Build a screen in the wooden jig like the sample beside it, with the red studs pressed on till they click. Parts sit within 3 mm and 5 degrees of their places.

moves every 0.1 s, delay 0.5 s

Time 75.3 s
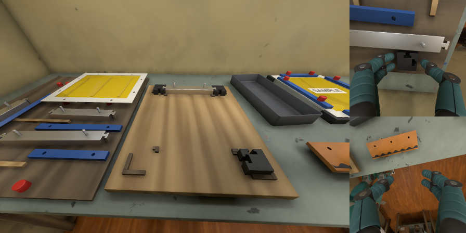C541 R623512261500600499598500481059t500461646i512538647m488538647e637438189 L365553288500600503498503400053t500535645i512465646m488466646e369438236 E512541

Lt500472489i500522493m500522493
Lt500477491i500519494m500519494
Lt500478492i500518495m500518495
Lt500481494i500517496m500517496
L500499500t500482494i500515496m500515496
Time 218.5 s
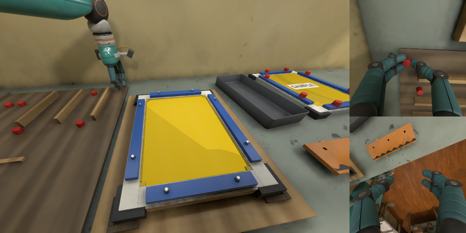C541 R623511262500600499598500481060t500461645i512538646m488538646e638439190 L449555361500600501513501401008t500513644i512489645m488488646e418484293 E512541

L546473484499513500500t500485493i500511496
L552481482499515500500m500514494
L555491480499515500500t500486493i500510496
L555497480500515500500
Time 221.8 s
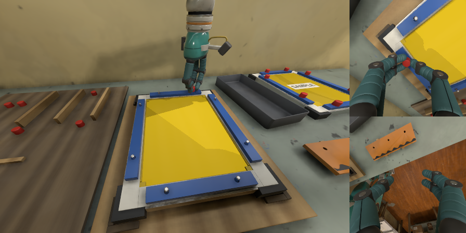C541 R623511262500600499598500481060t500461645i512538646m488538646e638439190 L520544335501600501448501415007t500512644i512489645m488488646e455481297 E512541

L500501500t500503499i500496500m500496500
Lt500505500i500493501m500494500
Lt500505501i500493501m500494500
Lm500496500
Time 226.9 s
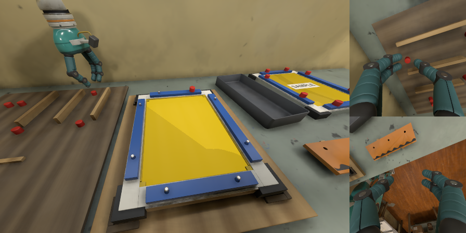C541 R623511262500600500598500481060t500461645i512538646m488538646e638439190 L430544347501600501479502402025t500522646i512480646m488480646e394475282 E512541

hold
hold
L501505500
L500510500
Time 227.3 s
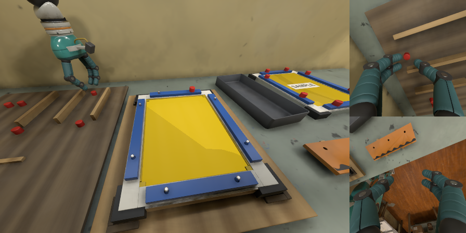C541 R623511262500600499598500481060t500461645i512538646m488538646e638439190 L427547347500600501479501402025t500522646i512480646m488480646e393476281 E512541

L500514499500499500500
L500514500
L500513500
L499510500t500495499i500503500m500503500
L500507500t500494499i500504500m500509500
L500504500t500495500m500506501
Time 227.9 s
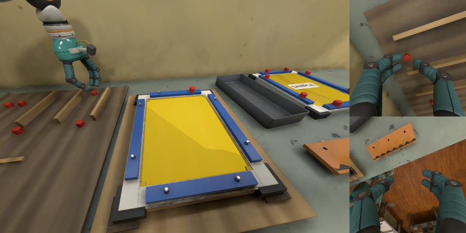C541 R623511262500600499598500481060t500461645i512538646m488538646e638439190 L427549347500600501479501402025t500522646i512480646m488480646e394477281 E512541

Lt500496500i500504500m500504500
Lt500496500i500504500m500504500
Lt500496500i500504500
Lt500496498i500502499m500504498
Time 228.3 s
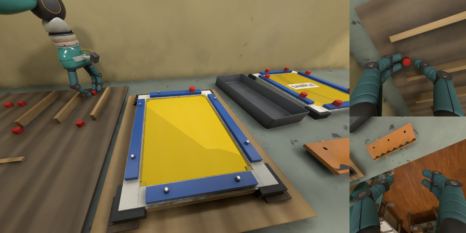C541 R623511262500600499598500481060t500461645i512538646m488538646e638439190 L427554347500600501480501402024t500521646i512481646m488480646e394480281 E512541

Lt500486493i500509496m500511495
Lt500478488i500515493m500518492
Lt500484492i500511495m500514494
Lt500484493i500511496m500515494
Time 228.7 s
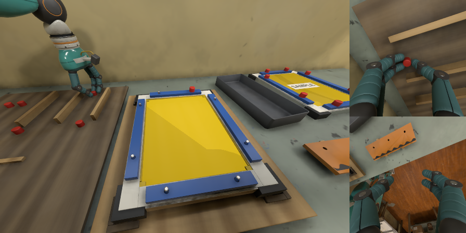C541 R623511262500600499598500481060t500461645i512538646m488538646e638439190 L427555347500600501480501402013t500516645i512485646m488486647e395480281 E512541

L502496499500501500500i500512495m500516493
L504488499t500483492
L514478497500504500500
L529470493500509500500
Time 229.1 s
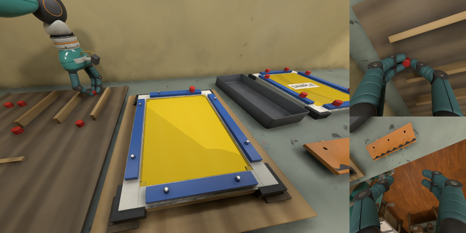C541 R623511262500600499598500481060t500461645i512538646m488538646e638439190 L427555347500600501480501402007t500512644i512489645m488488646e395480281 E512541

L543471490500513500500
L554477487500516500500e517492513
L560487485499518500500
L560494485499518500500
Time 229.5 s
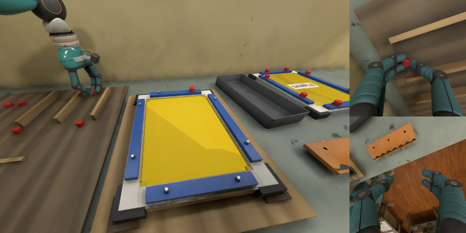C541 R623511262500600499598500481060t500461645i512538646m488538646e638439190 L428553347500600502479502402007t500512644i512489645m488488646e394479281 E512541

L560501485499518500500
L560500486500518500500
L558500486500518500500
L553500487500516500500
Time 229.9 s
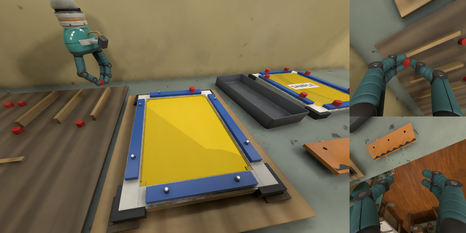C541 R623511262500600499598500481060t500461645i512538646m488538646e638439190 L445542343500600502462502407007t500512644i512489645m488488646e398476285 E512541

L545500489500513499500e530501510
L533500492500510499500
L520501495500507500500t500484492i500511495
L510501498
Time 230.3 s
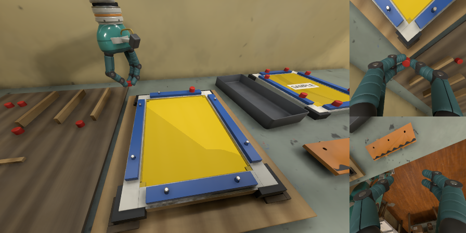C541 R623511262500600499598500481060t500461645i512538646m488538646e638439190 L471540337501600501439501421007t500512644i512489645m488488646e411478292 E512541

L503502499
L500503500
L500503500
hold
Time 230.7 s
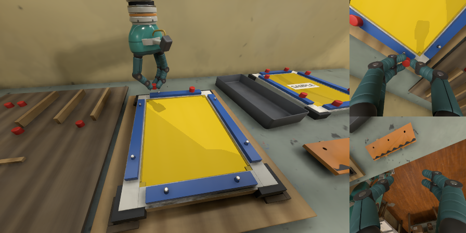C541 R623511262500600499598500481060t500461645i512538646m488538646e638439190 L490540332501600501424501435007t500512644i512489645m488488646e424479296 E512541

hold
hold
L499502500
L498503500
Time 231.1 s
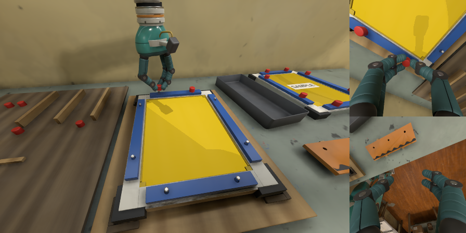C541 R623511262500600499598500481060t500461645i512538646m488538646e638439190 L493541331501600501422501437007t500512644i512489645m488488646e426479297 E512541

L499504499
L500503499
L500504500
L500504500
hold
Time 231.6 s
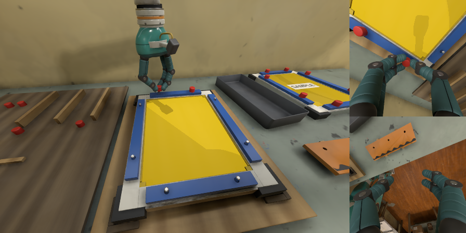C541 R623511262500600499598500481060t500461645i512538646m488538646e638439190 L493542331501600501422501437007t500512644i512489645m488488646e426480296 E512541

hold
hold
Lt500492497i500506498m500509497
Lt500500499i500501500m500501500
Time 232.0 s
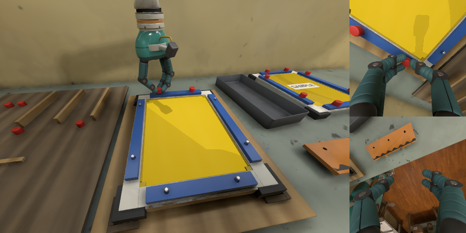C541 R623511262500600499598500481060t500461645i512538646m488538646e638439190 L493543331501600501422501437007t500512644i512489645m488488646e426481296 E512541

Lt500501500i500498500m500499500
L500501500t500502500i500497500m500497500
Lt500503500i500496500m500496500
Lt500505500i500495500m500494499
Lt500505501i500494501m500495500
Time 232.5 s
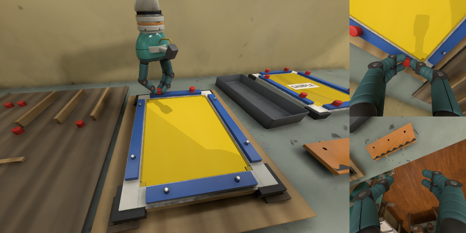C541 R623511262500600499598500481060t500461645i512538646m488538646e638439190 L493544331501600501422501437008t500513644i512489645m488488646e426481296 E512541

Lt500504501
hold
hold
Lt500501500
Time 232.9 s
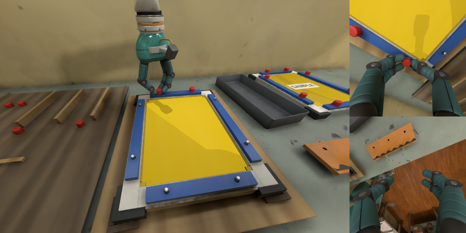C541 R623511262500600499598500481060t500461645i512538646m488538646e638439190 L493544331501600501422501437014t500516644i512485645m488484646e426481296 E512541

L500501500
L500498500
L500493500
L502490502
L507490505
L511493508499501500500
L512497509499501501500
